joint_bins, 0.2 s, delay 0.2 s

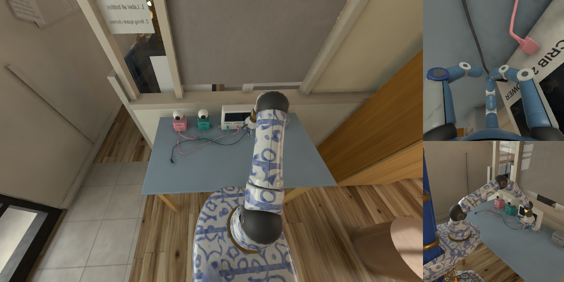R joints 14 55 -6 83 20 27 -30, 649 -171 41, 30 -2 -96, 95 -5 30, 15, tips 0 -29 133, 8 -4 135, -8 -3 135. Torso joints 491. Base. Camera 13 144 786, 60 -5 -80, -9 -100 0

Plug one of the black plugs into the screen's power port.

127 130 127 122 128 131 130 3 128 128 128 128 128 128 128 128 128 128 128 128 128
